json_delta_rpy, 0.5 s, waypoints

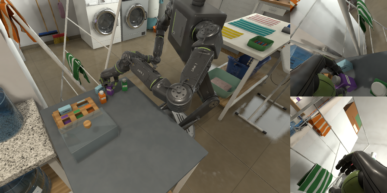R 336 -259 818, 91 -1 -42, 42 -1 91, 45, tips 15 17 125, 21 77 125, 4 77 125, -12 77 122, -28 79 110. L 492 136 918, 12 8 -99, -87 49 -6, 25, tips 15 -26 124, 23 -66 125, 6 -66 125, -10 -42 57, -21 -41 52. Base. Camera 471 817 1495, -19 -69 -70, -98 20 6

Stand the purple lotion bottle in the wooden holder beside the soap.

{"right": {"position": {"x": -0.2, "y": 0.0, "z": 0.1}, "rotation": {"roll": 0.0, "pitch": -0.1, "yaw": 0.0}, "thumb": {"thumb_x": 0.1, "thumb_y": 0.1, "thumb_z": 0.0}, "index": {"index_x": 0.0, "index_y": -0.1, "index_z": 0.0}, "middle": {"middle_x": 0.0, "middle_y": 0.6, "middle_z": 0.1}, "ring": {"ring_x": 0.0, "ring_y": 0.2, "ring_z": 0.0}, "little": {"little_x": 0.1, "little_y": 0.0, "little_z": 0.0}}, "left": {"position": {"x": 8.5, "y": 16.1, "z": 65.9}, "rotation": {"roll": 0.1, "pitch": 0.1, "yaw": 7.8}, "grip": 0.10, "thumb": {"thumb_x": 2.8, "thumb_y": -22.4, "thumb_z": -6.5}, "index": {"index_x": -1.7, "index_y": 11.8, "index_z": -3.9}, "middle": {"middle_x": -0.4, "middle_y": 10.6, "middle_z": -3.9}, "ring": {"ring_x": -0.4, "ring_y": -0.3, "ring_z": -0.3}, "little": {"little_x": 0.3, "little_y": -0.2, "little_z": -0.2}}, "base": {"forward": -0.1, "left": 0.1, "turn_left": 0.0}}
